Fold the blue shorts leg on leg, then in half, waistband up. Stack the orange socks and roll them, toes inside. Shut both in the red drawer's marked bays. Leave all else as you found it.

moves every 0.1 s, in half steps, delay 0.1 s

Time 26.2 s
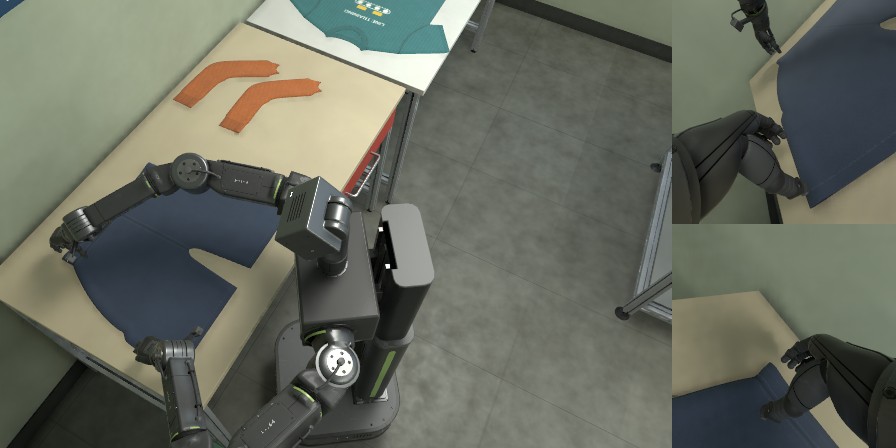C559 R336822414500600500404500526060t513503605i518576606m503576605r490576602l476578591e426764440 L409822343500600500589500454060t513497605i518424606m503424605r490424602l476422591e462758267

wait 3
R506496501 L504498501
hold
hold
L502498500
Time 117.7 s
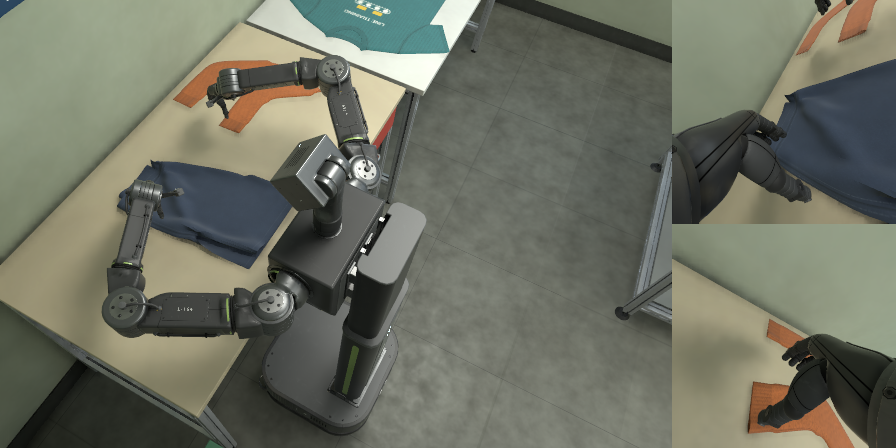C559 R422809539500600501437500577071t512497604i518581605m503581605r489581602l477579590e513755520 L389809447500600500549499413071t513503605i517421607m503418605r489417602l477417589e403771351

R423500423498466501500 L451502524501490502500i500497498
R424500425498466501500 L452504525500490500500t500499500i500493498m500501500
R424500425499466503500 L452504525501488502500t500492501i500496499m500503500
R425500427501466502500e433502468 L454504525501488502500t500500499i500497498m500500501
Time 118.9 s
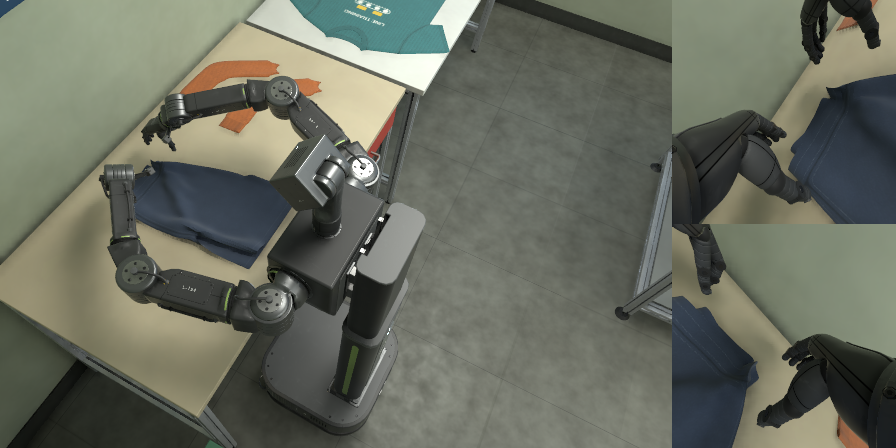C559 R381814502501600500405501530072t512497604i518581605m503581605r489581602l477579590e478761502 L364816462501600500564499424071t513503604i517421607m503418605r489418602l477419589e406774373

R445534448501480502500 L469532528501492502500i500496498
R461524462501486502500 L479524520i500497498
R475516475501490502500 L487516514i500497498
R489508488 Li500497498
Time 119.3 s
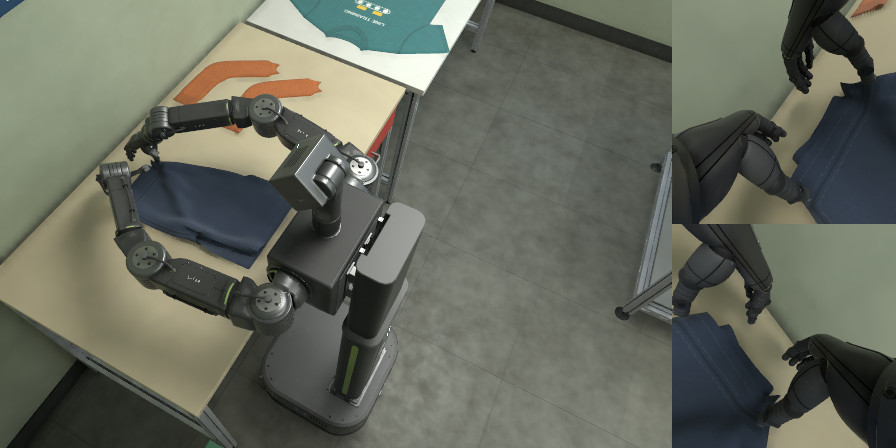C559 R370820492501600500401501517072t512497604i518581605m503581605r489581602l477579590e468768492 L358822467501600500568499427071t513503604i518420607m503418605r489418602l477419589e409776383

L501502502i500496498
Li500496498
R504498498 Li500496498
hold
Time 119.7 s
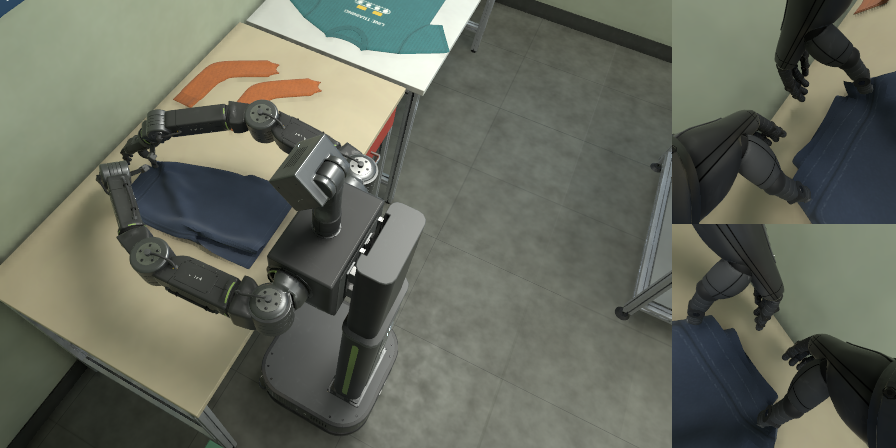C559 R368821491500600500401500515072t512497604i518581605m503581605r489581602l477579590e466769490 L357823468500600500568500427071t513503604i517420607m503418605r489418602l477419589e410777385

hold
hold
hold
R504498500
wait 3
R504506498 L502504499500498500500
R502514499 L503512501
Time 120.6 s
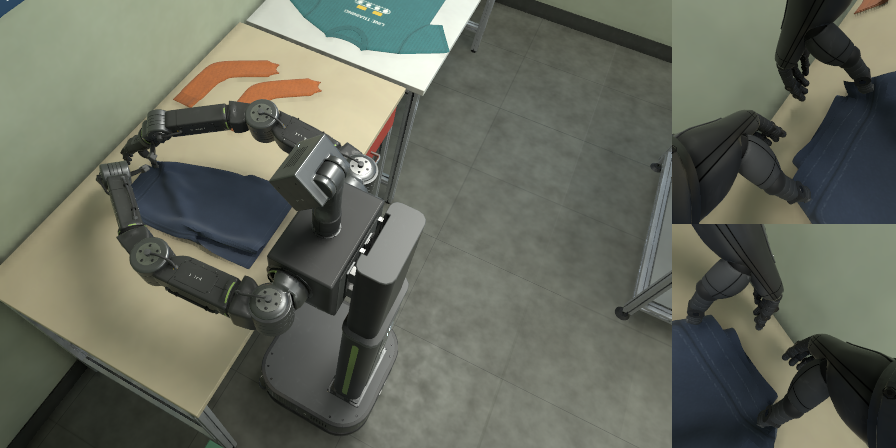C559 R368821491500600500401500515072t512497604i518581605m503581605r489581602l477579590e467769490 L357823468500600500568500427071t513503604i517420607m503418605r489418602l477419589e410777385

R502524499 L502522504
R500530500 L502526504
R499536498 L502530504
R499536498 L502530504
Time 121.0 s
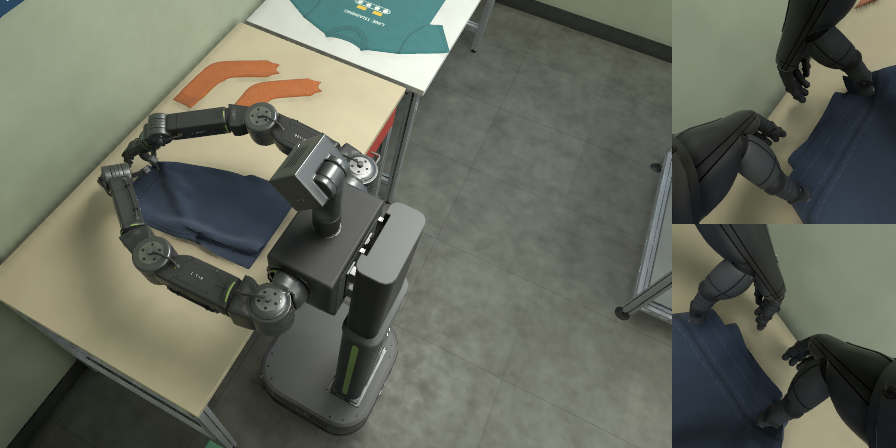C559 R368826491500600500401500515072t512497604i518581605m503581605r489581602l477579590e466771489 L357827469500600500569500427071t513503604i517420607m503418605r489418602l477419589e411779386

R500532500 L502526504
R502526499 L502520504
L503512501
R504506498
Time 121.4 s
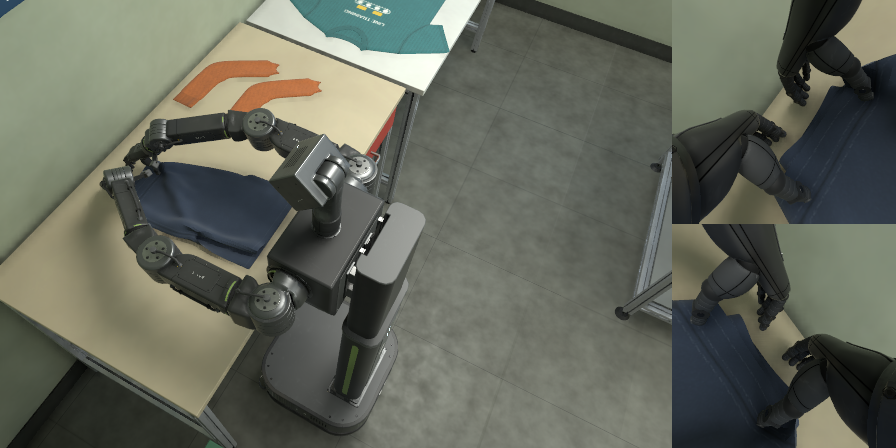C559 R367831492500600500401500515072t512497604i518581605m503581605r489581602l477579590e465775487 L357831470500600500569500427071t513503604i517420607m503418605r489418602l477419589e412781388

hold
hold
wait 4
L505498497
hold
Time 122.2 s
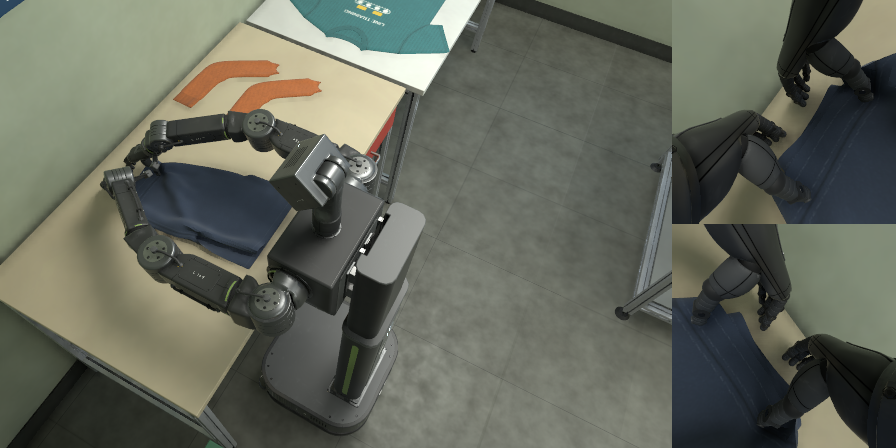C559 R367832492500600500401500515072t512497604i518581605m503581605r489581602l477579590e465776487 L357832470500600500569500427071t513503604i517420607m503418605r489418602l477419589e412782389

hold
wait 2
R504500498 L503500496
R504502498 L503504496
R504504498 L504506498
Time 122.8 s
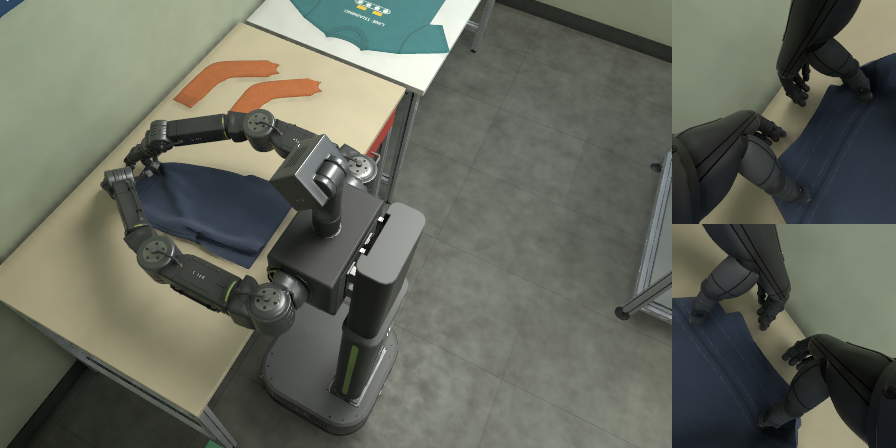C559 R367832492500600500401500515072t512497604i518581605m503581605r489581602l477579590e465776487 L357832470500600500569500427071t513503604i517420607m503418605r489418602l477419589e412782388

R504506498 L504506498
R504506498 L504504498
R504506498 L504504498
L504506498
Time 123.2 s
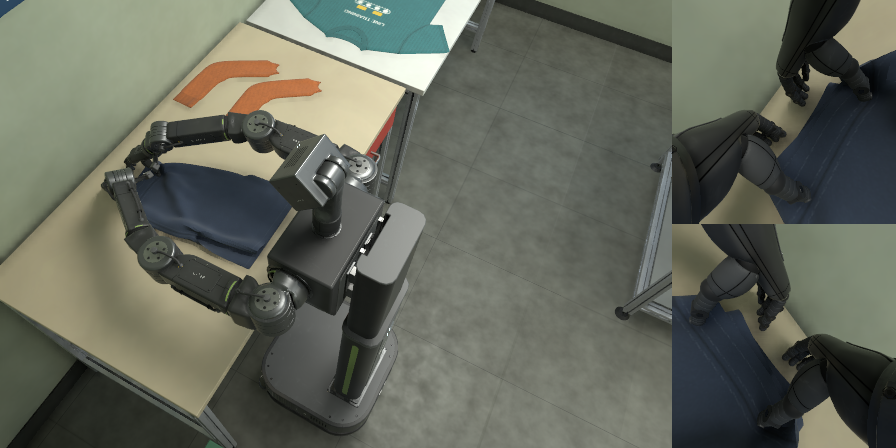C559 R367833492500600500401500515072t512497604i518581605m503581605r489581602l477579590e465776487 L357833470500600500569500427071t513503604i517420607m503418605r489418602l477419589e412782389

Rt501501500
R504504498498502501500
hold
hold
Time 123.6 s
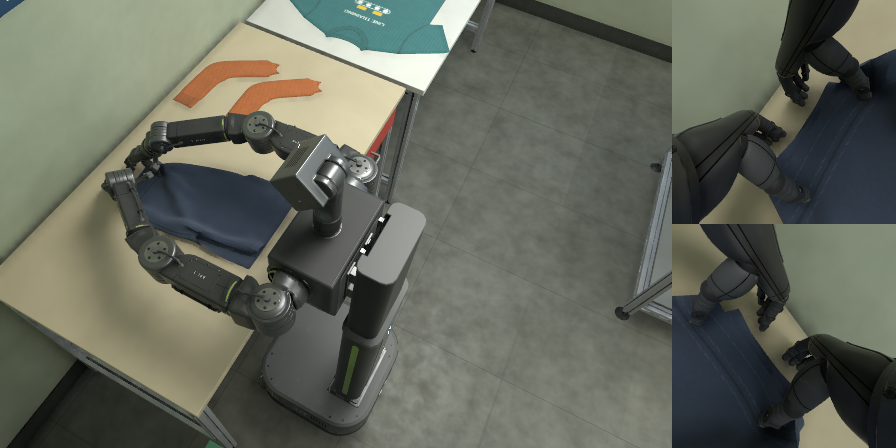C559 R367833491500600500401500515072t512497604i518581605m503581605r489581602l477579590e464777486 L357833470500600500569500427071t512503604i517420607m503418605r489418602l477419589e412783389

hold
Rt502501501
hold
Rt503501501
hold
Rt503500500
R504504498500500500500t501504500i500494500m500495500r500495500l500494502 L503502496t501494500i500498498m500505500r500504500l500505502
R506504499501500497500l500494502 L504502495
R508504498500500496500t501504500i500495500m500495500r500495500l500495501 L505504493t500494500m500505500r500504500l500505502
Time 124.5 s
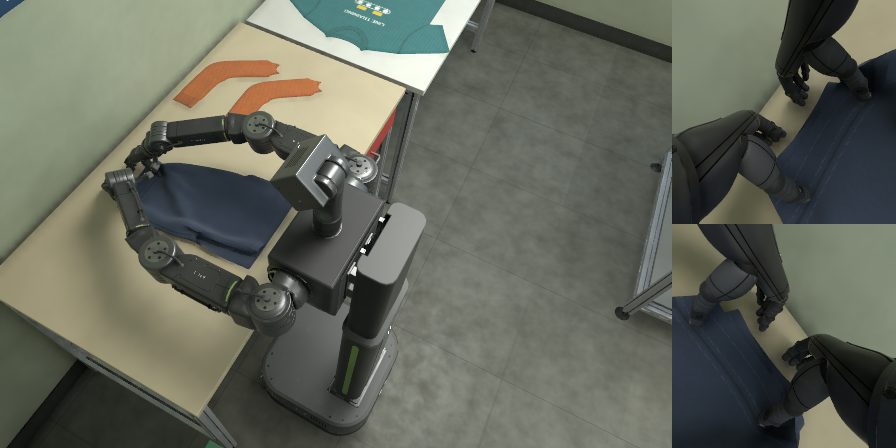C559 R368833492501600500401501515070t512498605i518580605m503580605r489581602l477578590e464777486 L357833470500600500569500427070t512502604i517420607m503419605r489419602l477420590e412783389

R508504498500500496500t501505500i500495500m500495500r500495500l499497500 L505504493498498501500t500493500m500505500r500504500l499505501
R508504498500500496500t501505500i500495500m500495500r500495500l499500499 L506504494t500493500i501497498m500505500r500504500l499505500
R508502498t501505500i500495500m500495500r500495500l499501499 L508504494t500493500i501495498m500505500r500504500
R510502497t501506500i500495500m500495500r500495500l499502498 L508502494t500493501i500492498m500505500r500504500l500503500
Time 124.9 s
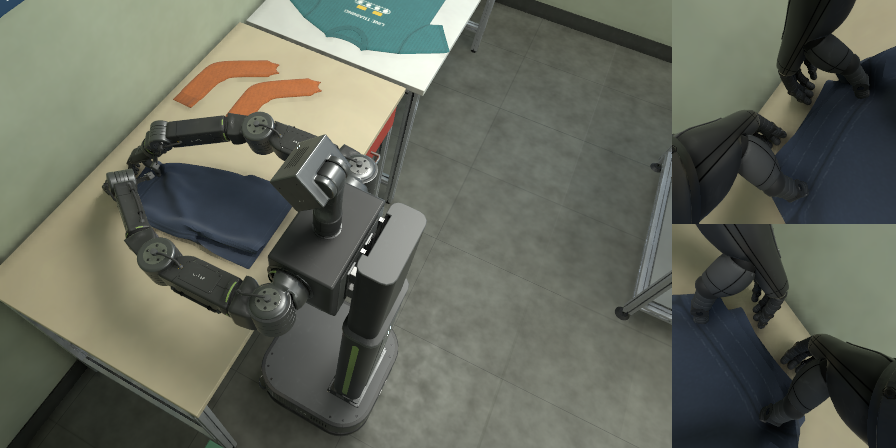C559 R369833491504600499401504515059t512502604i518572605m503573605r489573602l477568593e464777486 L358833469500600499569499428061t512498604i517421607m503426605r489424602l477428592e412783388

R510502497t501506500i500495500m500495500r500495500 L507502492t500493501i500492498m500505500r500505500l500505500
R510502497t501506500i500495500m500495500r500495500 L505504493t501493500m500505500r500505500
R510502497t501506500i500495500m500495500r500495500l500498499 L507504492t501495500m500505500r500505500l500504500
R510504497t501506500i500495500m500495500r500495500l500495500 Lt500496500m500505500r500505500l500505500
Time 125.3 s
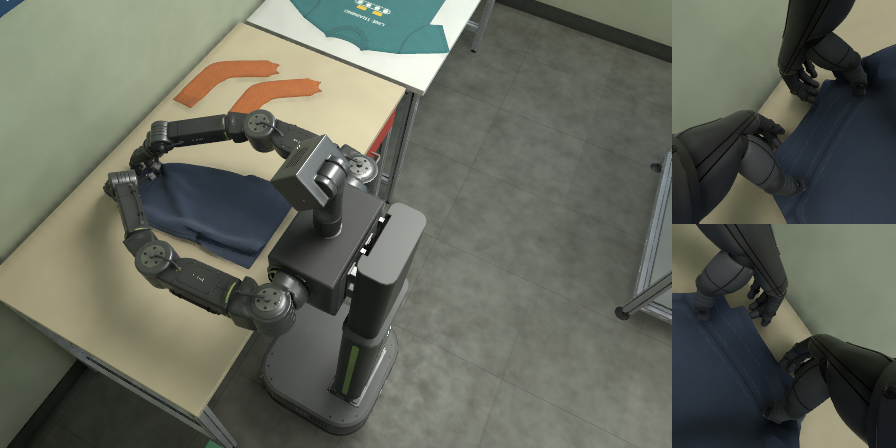C559 R370833491505600500401505515048t512506604i518567605m503568605r489567602l477570592e465776487 L359833468500600499569499428057t512493604i518414605m503432605r489430602l477434592e411782386

R510504497t501506500i500495500m500495500r500495500l500494500 L507504492t500495500m500505500r500505500
R511504499t501506500i500495500m500495500r500495500l500494500 Lm500505500r500505500l500504500
R511504499t501506500i500495500m500495500r500495500l500494500 L507504492t501496500m500505500r500505500l500505500
R510504497i500495500m500495500r500495500l500494500 L508506494t500496500m500505500r500506500l500505500
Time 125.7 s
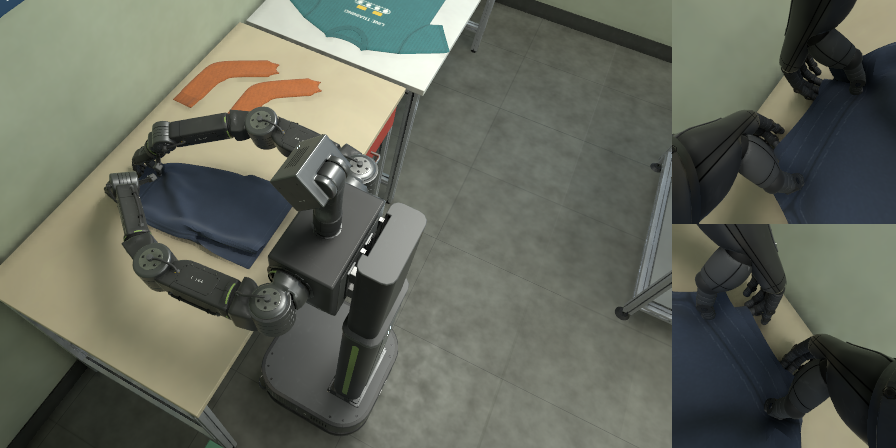C559 R371833491504600500401504515038t511511604i518561605m503561605r489561602l477564592e466775489 L360833467500600499569499428050t512488604i518413605m504438605r489436602l477439592e410783384

R508504498t501505501i500495500m500495500r500495500l500495500 L507506492t500496500m500505500r500506500l500505500
R508504498t501505501i500495500m500495500r500495500l500495500 L507506492t500496501m500505500r500506500l500506500
R511504499t501505501i500494500m500495500r500495500l500495500 L505504493m500506500r500506500l500506500
R511504499t501506500i500494500m500495500r500495500l500495500 L505506493t500497501m500506500r500506500l500506500
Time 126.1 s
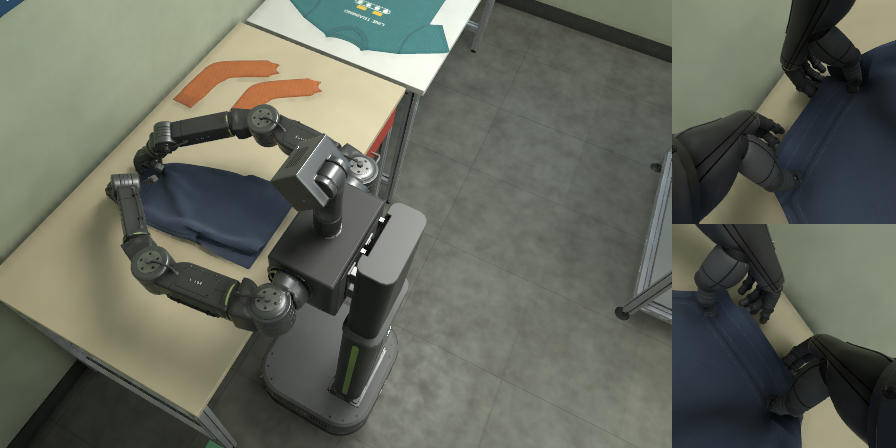C559 R372833491504600500401504515028t511515605i518556606m503556605r489556602l477557592e467774491 L361833466500600499569499428043t512484604i518413605m504443606r489443602l476445592e409783382

R511506499t501506500i500493500m500495500r500494500l500495500 L505506493t500496500m500506500r500506500l500506500
R511506499t501507500i500493500m500495500r500494500l500495500 L507506492t500495500m500506499r500506500l500506500
R511504499i500492499m500495500r500494500l500495500 L507506492t501495500m500507499r500506499l501506500
R511504499t501507500i500491499m500495500r500494500l501495500 L507506492t501495500m500506499r500506499l501506500
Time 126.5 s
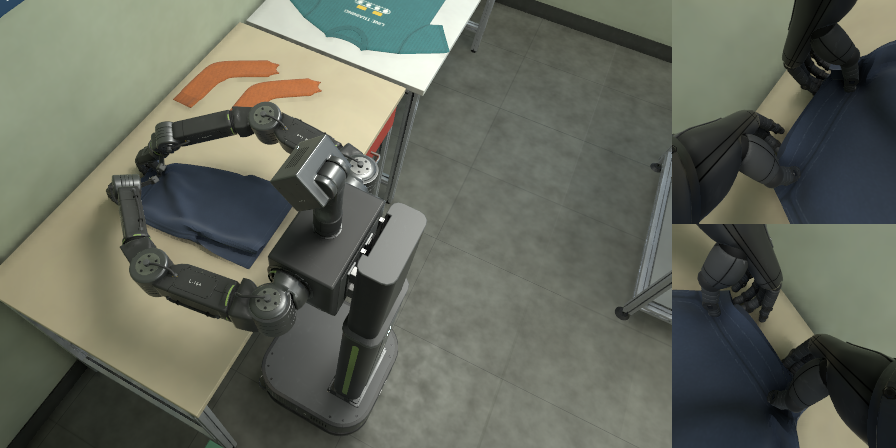C559 R374833490504600500401504515018t512520605i518551606m503550605r489549603l476551592e468774493 L362833465500600499569499428036t512479605i518413605m504449606r489450603l476453592e409783380

R509506500t501507500i500491499m500494500r500494499l501495500 L505506493t501496500m500506500r500506500l501506500
R511506499t500508499i500491498m500494499r500493499l500495500 L507506492t500496500m500506500r500505500
R511506499t500505499i499496498m500494499r501493499l500495500 L507506492t500495500m500506499r500505500
Rt500503499m500493499l500495500 L504506491t500495500m500502499r500506500
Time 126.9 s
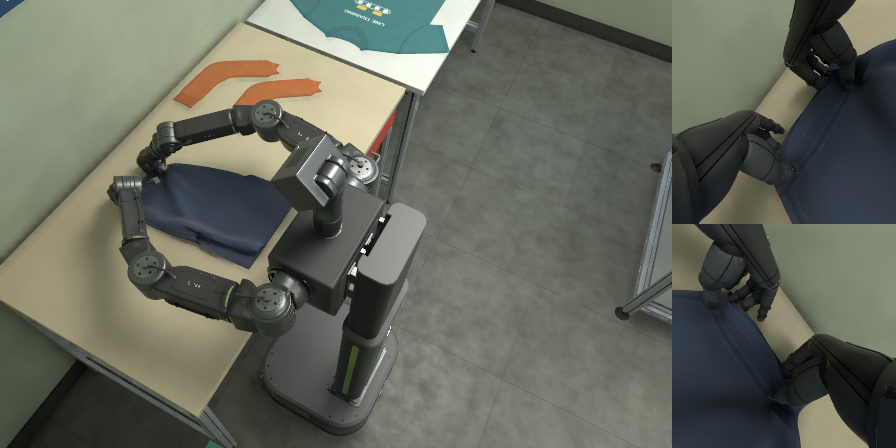C559 R375833490504600500401504515009t513524605i519546607m503546606r489544602l477545592e469773494 L362833464500600499569499428030t513476605i518413605m504453606r489455603l477459592e408783379

R507504501t500504499i499497499m500495499 Lt500494500
Rt501517495i499488496m500496497r500499500 Lt500493499
Rt503530488i498482492m501494495 L500506496t500496499m500504498r500499500l499499500
R504506503t504537482i497478489m501491494 L500506496500500500500t501485495i500507502m500508497r500479499l498485501
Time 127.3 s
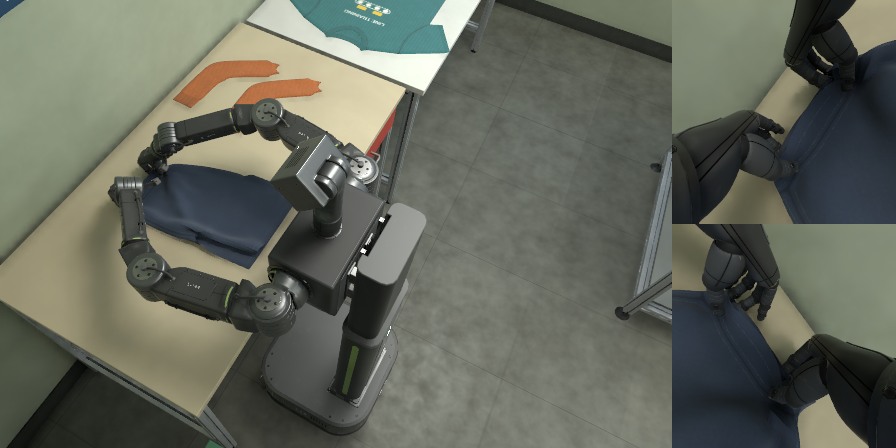C559 R376833490504600499401504515005t513525605i518544606m503542606r490539602l477540592e470773495 L363833464500600499569499428027t513472605i518413605m504452607r489461603l477461592e408783378

Lt503474488i500514503m500511495l500478500
Lt504466482i499519503m500514493r501483499
Lt503472484
Rt504534483m503490495 Lt501478487i500508500
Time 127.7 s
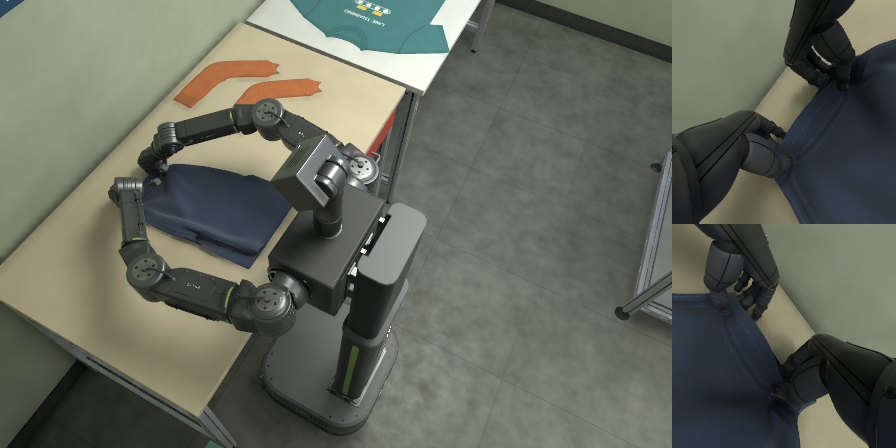C559 R376833490504600499401504515002t513528604i518543606m501543605r489539603l477539592e470773495 L363833464500600499569500427009t515461602i517426608m502453606r489442602l476442593e408783377

R504506503500500500500 L497502495i500504500
Rt504534482i496478488
Ri496477488 Lr500501500l500501500
R504502503 L498500496
R504498500501500502500 L498496496
R504492500500500504500 L499488498r501501500
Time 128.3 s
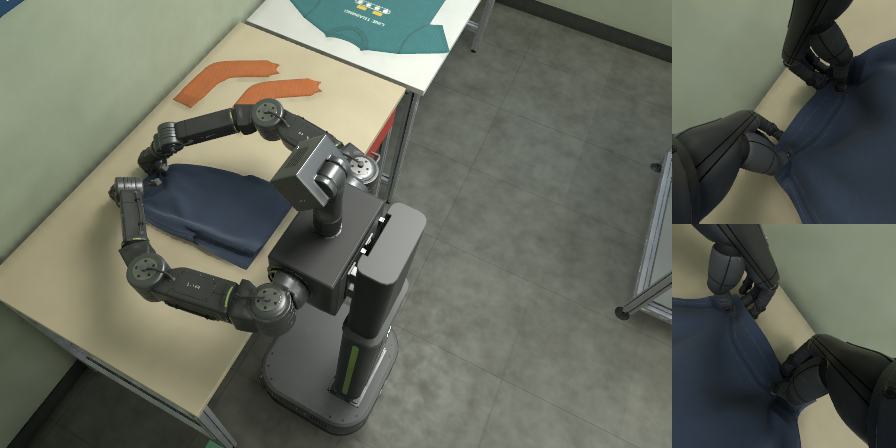C559 R376833490504600499401504515001t513529604i519544606m501543606r489539603l477539592e470773495 L364833464500600500569500427000t516457600i517433608m501455605r489440602l477439592e408783377

R504482500501500506500 L502478499501498502500
R506474499502500508500 L504470498502498504500
R507468496502500508500 L505466497503500505500
R510468497502500508500 L506466494503500505500m503510496
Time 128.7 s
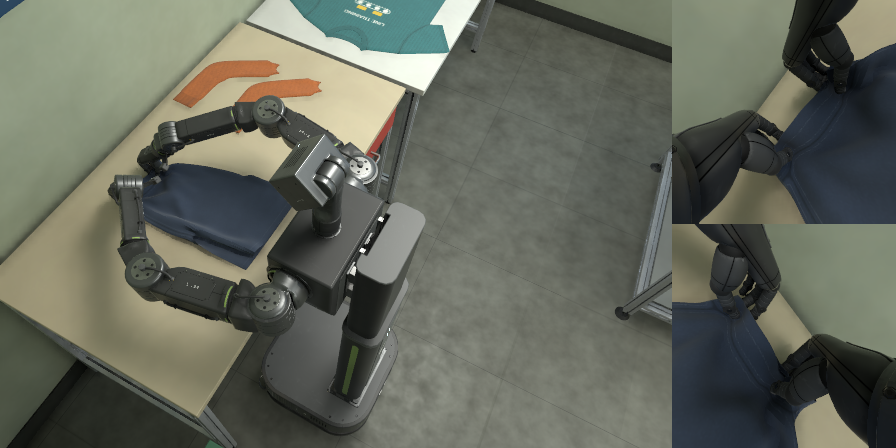C559 R375831490501600500401501515001t513530604i519544606m501542605r489539603l477539592e471771496 L364831464499600500569500428000t516455599i517434608m501456605r489440602l477439592e407782377

R510466497504500507500 L508466494504500507500
R513468495505500509500 L508466494504498507500t501484490
R512468493505500509500 L510466493504498507500i500502500m503511495r500501500
R514472492504500507500 L510470493
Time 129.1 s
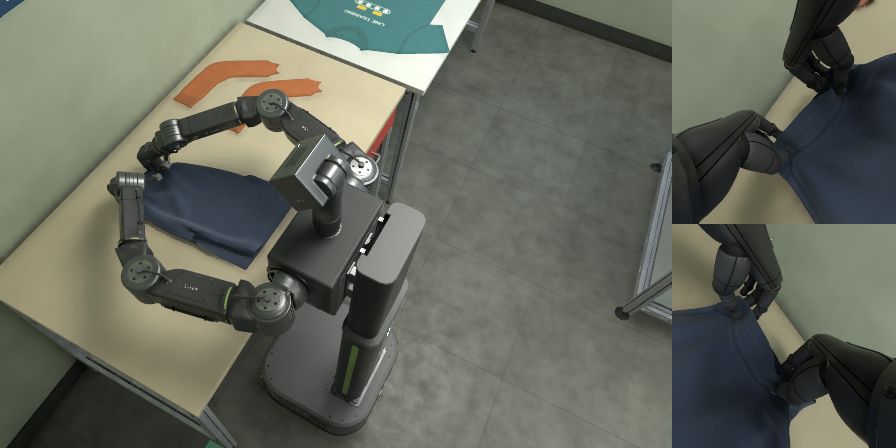C559 R376825489496600502401496515001t513530604i519543606m501542605r489539603l477539592e474767499 L365825464496600502569504427000t516454599i517433608m501455605r489440602l477439592e406779374

R511478494503500505500 L508476494502500504500
R509486495 L506484494502500504500
hold
hold
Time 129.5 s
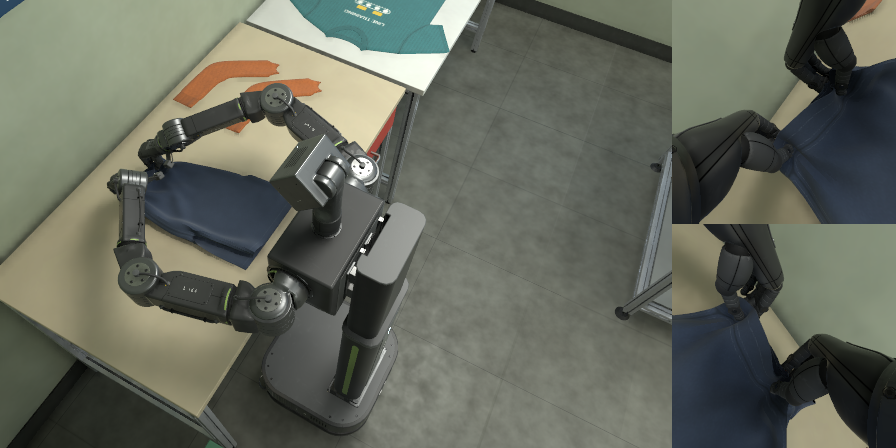C559 R378821488492600504401492515001t513530604i519543606m501542605r489539603l477539592e476764501 L366821463493600503569507428000t519454599i517433608m505455606r489441602l477439592e406778372

hold
R507488496502500504500 L507488496502500504500
R512476493504500507500 L513476495504500507500
R521460489508500514500 L521462493507500512500
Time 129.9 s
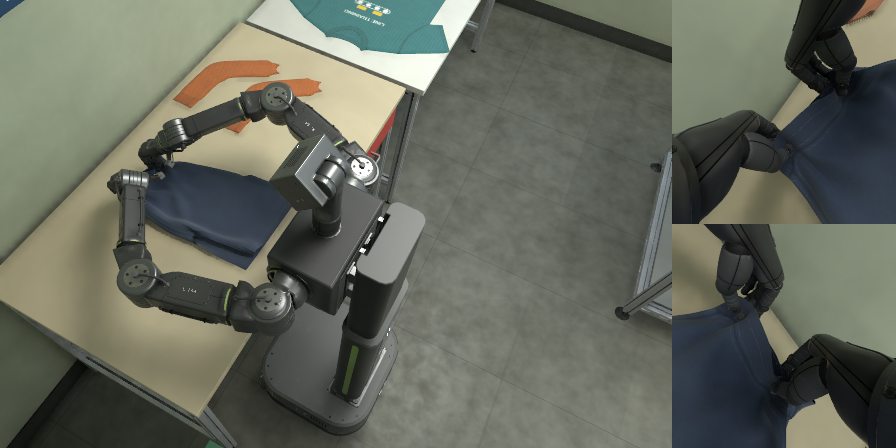C559 R378820488492600504402491515001t513530604i519543606m501542605r489539603l477539592e477764501 L366820463491600504568509428000t519454599i517433608m505454606r489441602l477439592e405778371

R528450485509500518500 L528452489508500516500
R534446482510498519500 L534448487510500519500e494480467
R537446480511498521500 L534446484511500521500
R539448479511498521500 L538450482511500521500
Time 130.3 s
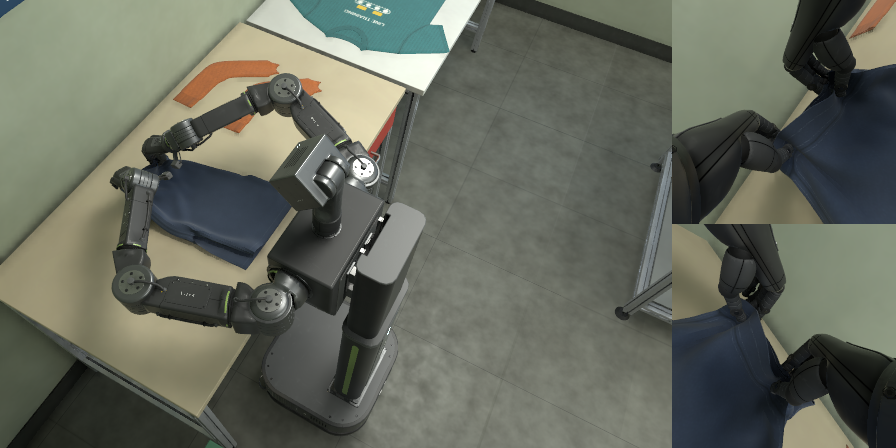C559 R382813486483598509403481514001t513530604i519543606m501542606r489539603l477539592e482759505 L370813462483598508567518428000t519453599i517433608m505454606r489441602l477439592e404775366

R541452478511500521500 L540450481513500520500
R537460480508500519500 L538460482509500518500
R532472483506500515500 L530470484508500514500
R519484490 L519482490505500509500
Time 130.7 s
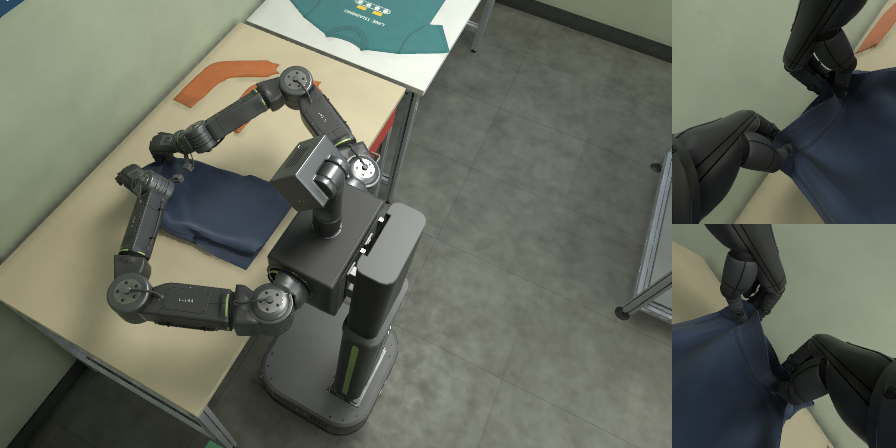C559 R389804483469594516406467512000t513530604i519543606m501543606r489539603l477539592e488756509 L376804459469594516564532430000t519453599i516433608m505454606r489441602l477439592e404773360

R509492495502500504500 L509490495
hold
hold
hold
hold
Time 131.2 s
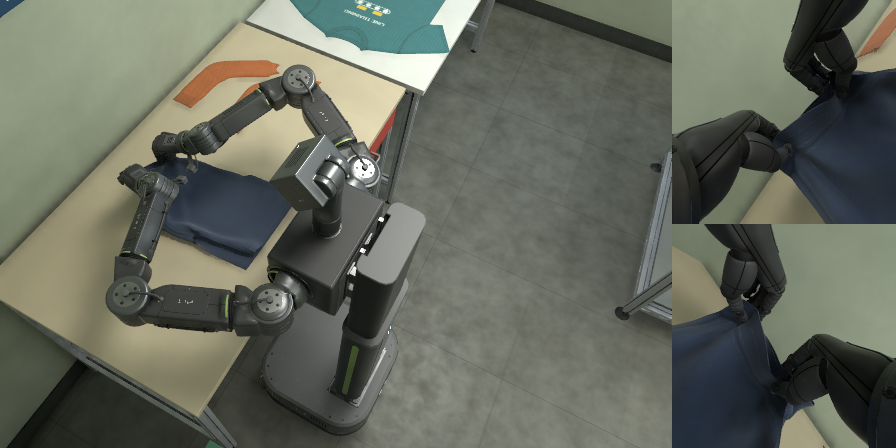C559 R390802482467593517407464512000t513530604i519543606m501543606r489539603l477539592e490756511 L378802458467593517563535431000t519453599i516433608m505454606r489441602l477439592e403773358

hold
hold
L500500500
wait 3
B499500500
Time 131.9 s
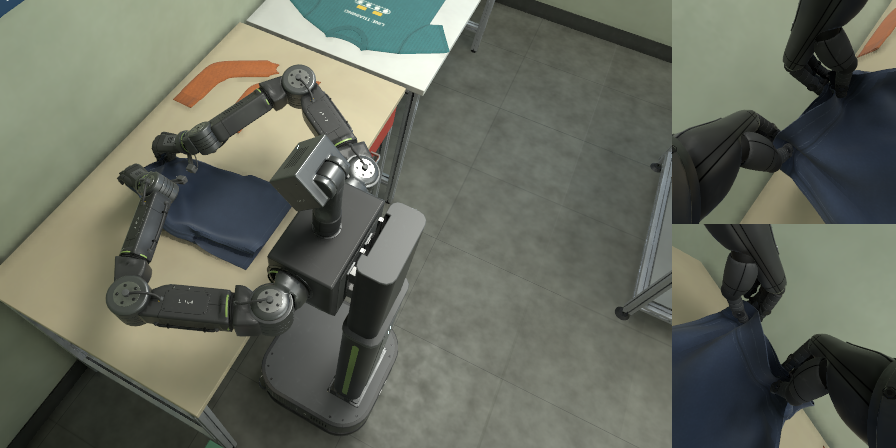C559 R390803482467593517407464512000t513530604i519543606m501543606r489539603l477539592e490756511 L378803458467593517563535431000t519453599i516433608m505454606r489441602l477439592e403773358

B493500500
R504498498 B482499500
B469499500
B457499500
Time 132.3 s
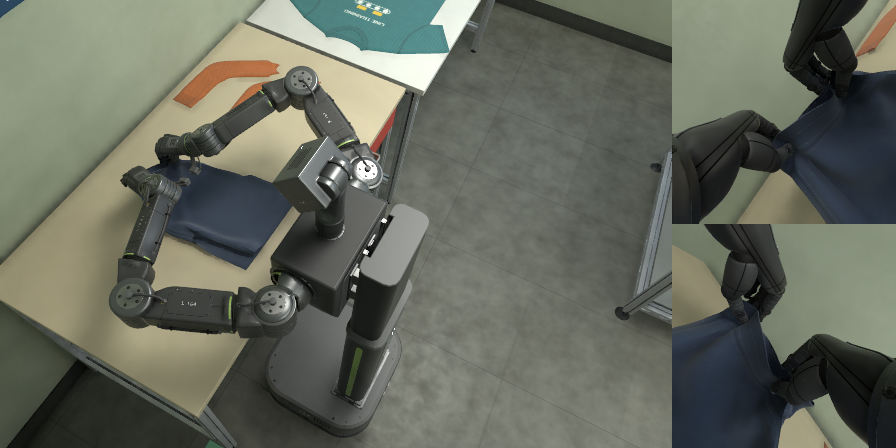C559 R394803480467593517407465512000t513530604i519543606m501543606r489539603l477539592e493756509 L381803456468593517563535430000t519453599i516433608m505454606r489441602l477439592e407773357

B447499499
B441498499
Rm503489494 B438498499
B438499500
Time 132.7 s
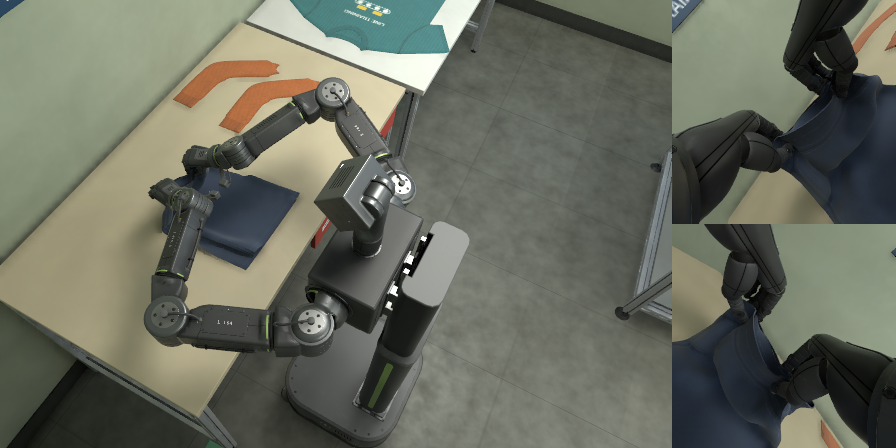C559 R416802469467593517407464512000t513530604i519543606m501543606r489539603l477539592e513756499 L404802445467593517563535430000t519453599i516433608m505454606r489441602l477439592e426773347

B440499500
B445498500
B454498499
B465499499
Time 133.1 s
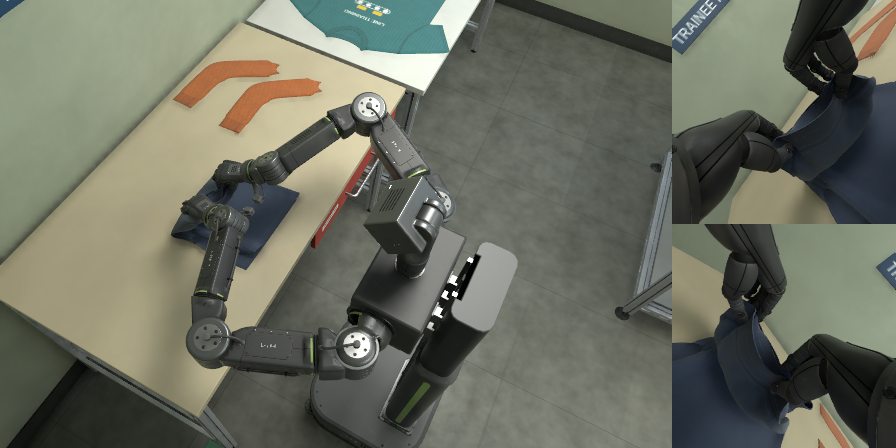C559 R439802457467593517407464512001t514530604i519543606m505543606r489539602l477539592e536756488 L426802434467593517563535431000t519453599i516433608m505454606r489441602l477439592e449773335

B477500500
B489500500
hold
hold
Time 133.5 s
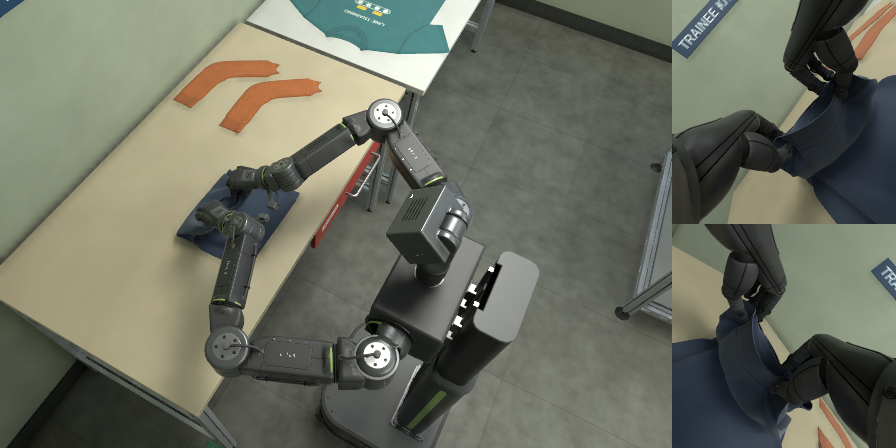C559 R446803454467593517407464512001t514530604i519543606m505543606r489539602l477539592e546756482 L433803430467593517563535430000t519453599i516433608m505454606r489441602l477439592e459773331

hold
hold
hold
hold
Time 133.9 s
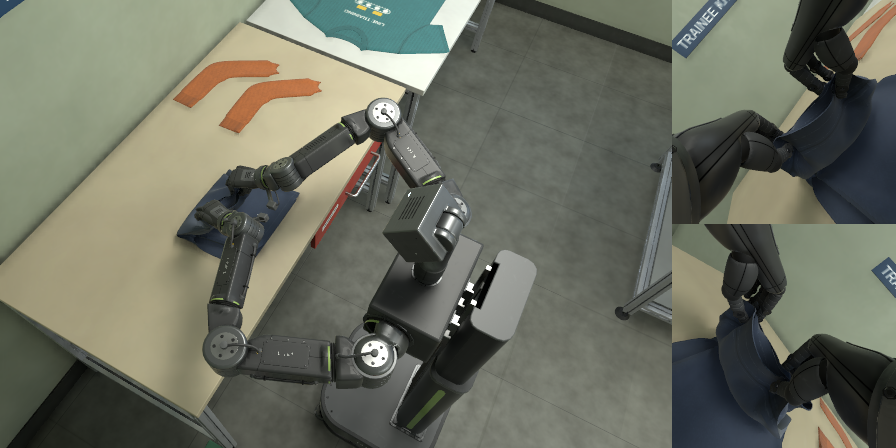C559 R446803454467593517407464512001t514530604i519543606m505543606r489539602l477539592e546756483 L433803431467593517563535430000t519453599i516433608m505454606r489441602l477439592e459773331

hold
hold
hold
hold
R507500496501500502500 L507500496501500502500
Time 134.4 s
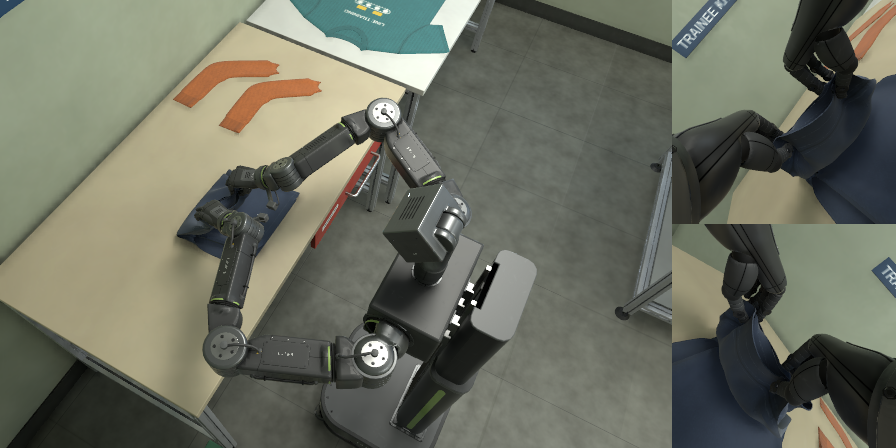C559 R446803454467593517407465512001t514530604i519543606m505543606r489539602l477539592e546756483 L433803431467593517563535430000t519453599i516433608m505454606r489441602l477439592e459773331

R511504494503500505500 L511504494503500505500
R519512490506500511500 L518512488506500511500
R525518484509500516500 L525518484509500516500
R532524480510500519500 L532524480511500521500
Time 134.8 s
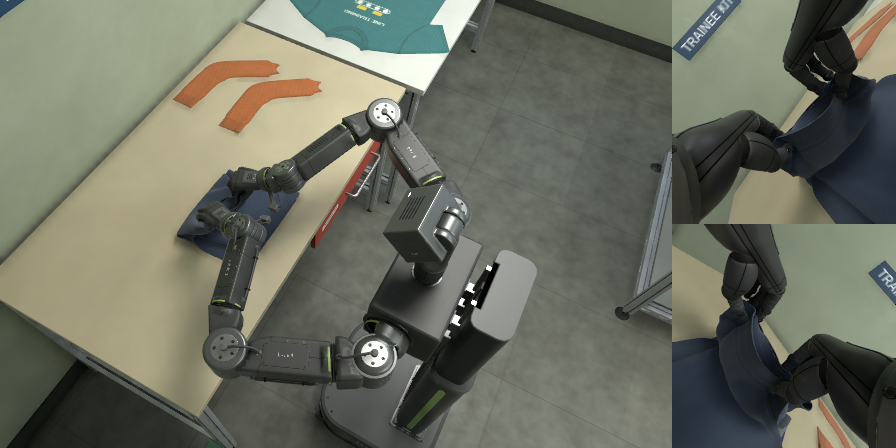C559 R447803453464591519408462512001t514530604i519543606m505543606r489539602l477539592e547757483 L435804430465592519561538431000t519453599i516433608m505454606r489441602l477439592e459774330

R534526479511500521500 L534526479511500524500
R531524481510500519500e506514506 L536530478511500524500
R521516489e500498500 L535530481512500523500
Re499490498 L525520487509500516500
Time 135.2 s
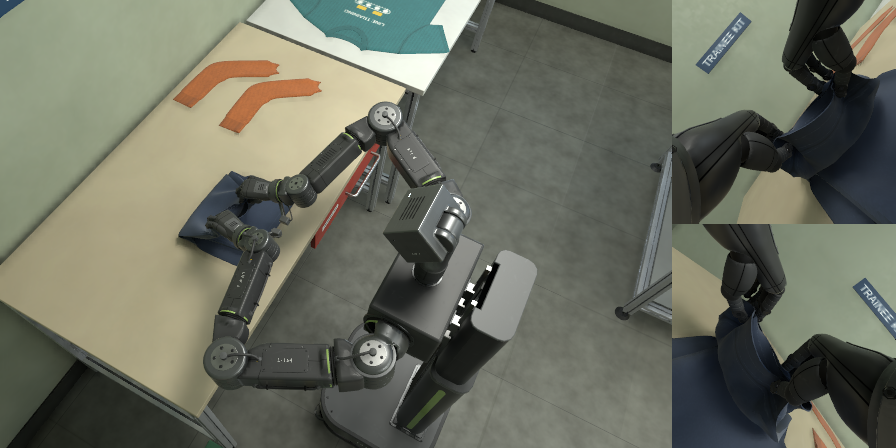C559 R452808451454585525414451509001t514530604i519544606m505543606r489539602l477539592e549763485 L440808427453585524555550433000t519452598i516433608m505454606r489441602l477439592e459780326

R504500498501500502500 L514510492
hold
hold
hold
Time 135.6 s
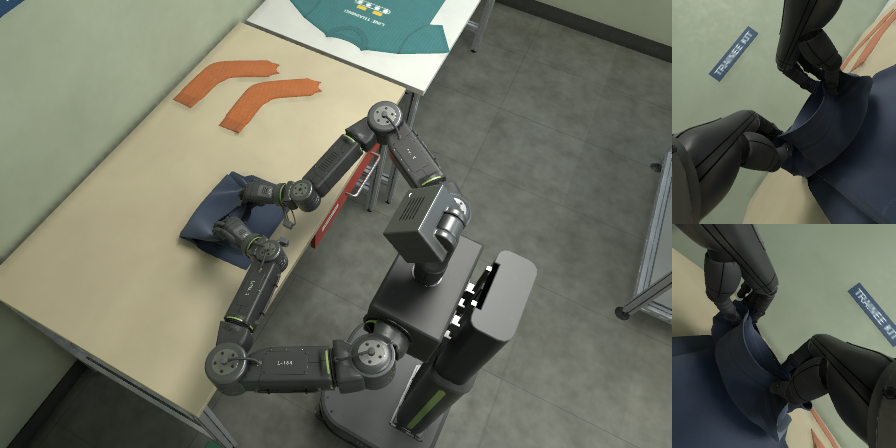C559 R453809450451584526415448508001t514530604i519544606m505543606r489539602l477539592e549762485 L442811425447580527552556435000t519452598i516432608m505455606r489441602l477439592e459784324

hold
R505502497499500498500 L504502498
R509508495498500496500 L507506496
R516516491496498493500 L512514493
R520522487494498489500 L517520489
